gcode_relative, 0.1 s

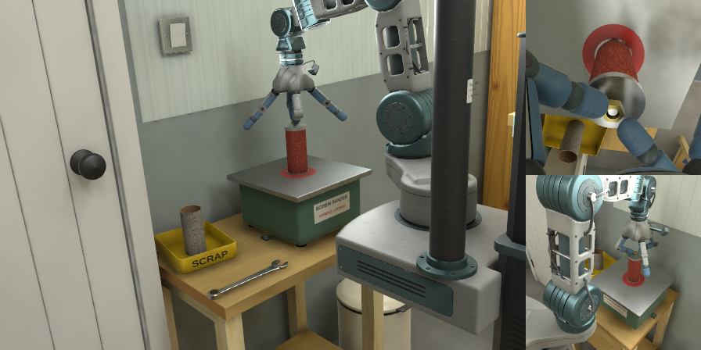R 516 -66 273, 0 0 -100, -81 58 0, 17, tips 0 -18 128, 124 0 138, 0 18 127, -124 0 138. Camera -452 820 566, 75 -59 -30, -64 -77 -8

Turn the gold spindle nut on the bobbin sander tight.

G91 G1 X0.0 Y0.0 Z0.0 A0.0 B0.0 C-0.6 S7.5
